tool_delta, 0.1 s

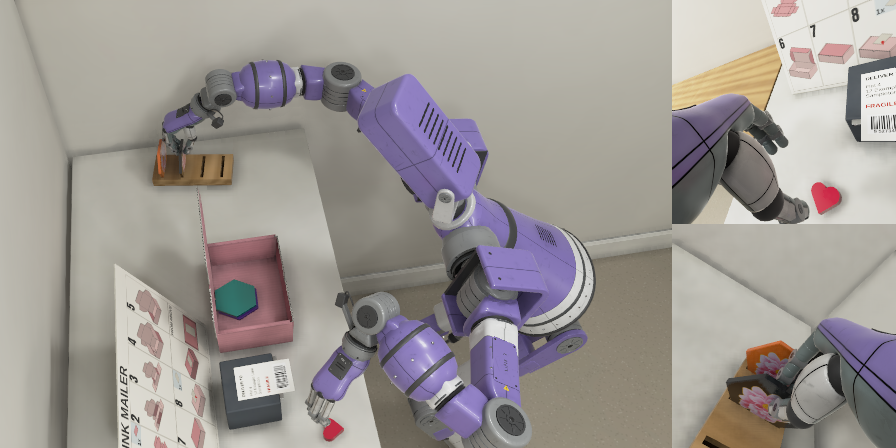R -380 1476 1497, -7 100 0, -100 -7 -2, 6, tips 15 33 124, 21 54 125, 4 54 125, -13 55 121. L 2 1427 774, 1 100 1, 68 -2 73, 62, tips 15 -9 124, 21 -85 125, 4 -85 125, -13 -86 122. Base. Camera 1559, 1 76 65, 100 -1 0

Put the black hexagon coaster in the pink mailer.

R500501492500500500494t501508498i500498500m500497499r500500500 L500500500500500500501t500500500i500499500m500500500r500500500
